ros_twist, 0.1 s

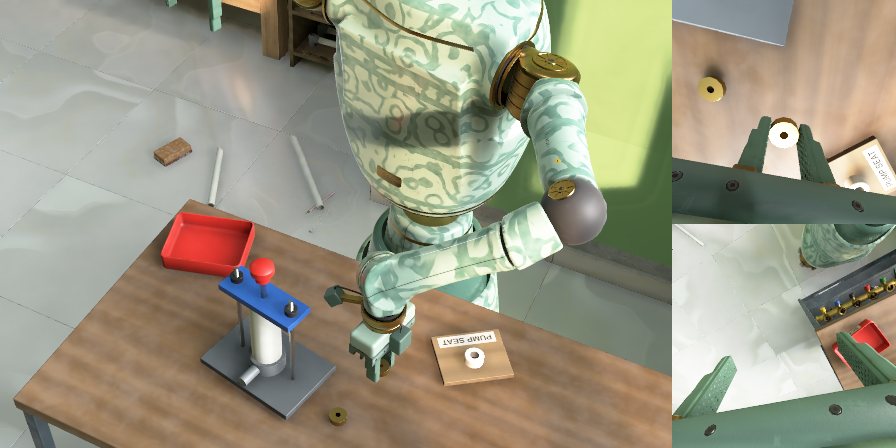R 259 -398 335, 0 0 -100, 0 100 0, 110. L 484 259 60, -1 0 -100, -100 -5 1, 29. Base. Camera 1299 878 1394, -53 -47 -70, -67 74 1

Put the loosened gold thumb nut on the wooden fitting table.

right_twist: {linear: {x: 0.000, y: 0.000, z: 0.000}, angular: {x: 0.00, y: 0.00, z: 0.00}}
right_gripper: {position: 0.110}
left_twist: {linear: {x: 0.058, y: -0.025, z: -0.107}, angular: {x: 0.04, y: -0.04, z: -0.94}}
left_gripper: {position: 0.024}
cmd_vel: {linear: {x: 0.000, y: 0.000}, angular: {z: 0.00}}
